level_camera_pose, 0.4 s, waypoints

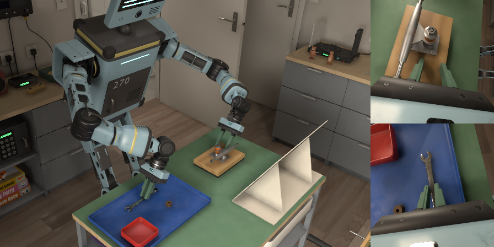R -111 1040 1202, -34 86 -39, -76 -1 65, 12. L 216 1016 1536, -39 81 -44, -75 0 66, 40. Base. Camera 1862, 2 51 86, 100 -4 0
R472760550466586461424499565012 L554754634461581456425500566040 B500500500

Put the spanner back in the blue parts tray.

R471760549464585461424498565000 L554760634462582457425500566040
